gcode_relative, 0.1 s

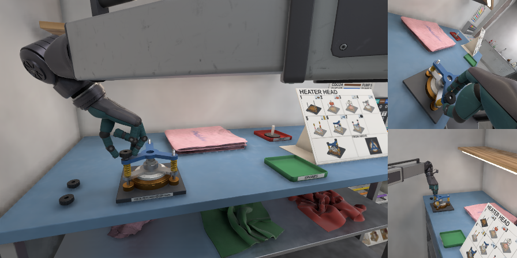R 509 509 118, 0 0 -100, 32 -95 0, 27, tips 15 25 122, 24 66 123, 6 67 123, -8 29 65, -17 31 56. Base. Camera 72 425 291, 95 -18 -26, -18 -98 2

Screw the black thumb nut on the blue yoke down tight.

G91 G1 X0.0 Y0.2 Z0.8 A0.2 B-0.1 C12.0 S34.7
M100 (thumb) 0.0 0.9 0.0
M100 (ring) -0.5 0.5 1.4
M100 (little) -0.1 0.0 4.3
